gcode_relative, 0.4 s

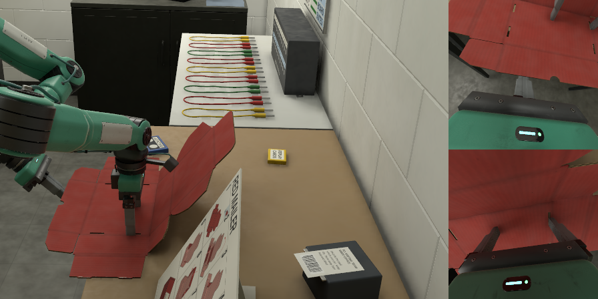R 586 -69 15, 1 0 -100, 0 -100 0, 110. L 401 48 -1, 70 1 -71, 0 -100 0, 0. Base. Camera 736 -1268 773, 4 90 -44, 100 -3 4

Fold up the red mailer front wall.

T1 G91 G1 X0.0 Y0.0 Z0.0 A0.0 B0.0 C0.0 S110.0
T2 G91 G1 X38.2 Y0.0 Z45.7 A0.0 B0.0 C0.0 S0.1
